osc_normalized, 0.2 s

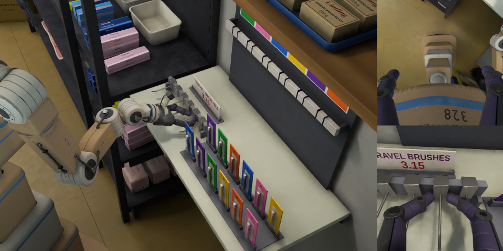R 502 -459 41, 70 -51 -50, -58 -81 0, 17, tips 0 -17 146, 0 17 147. L 283 -26 437, 0 0 -100, 0 -100 0, 126, tips 0 75 146, 0 -74 147. Base. Camera -442 -917 1124, 61 30 -73, 45 -89 1

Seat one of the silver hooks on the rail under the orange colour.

[-0.002, -0.001, -0.001, 0.000, 0.000, 0.000, 0.73, 0.000, 0.000, 0.000, 0.000, 0.000, 0.000, 0.000, 0.000, 0.000, 0.000, 0.000, 0.000, -1.00, 0.000, 0.000, 0.000, 0.000, 0.000, 0.000, 0.000, 0.000, 0.000]
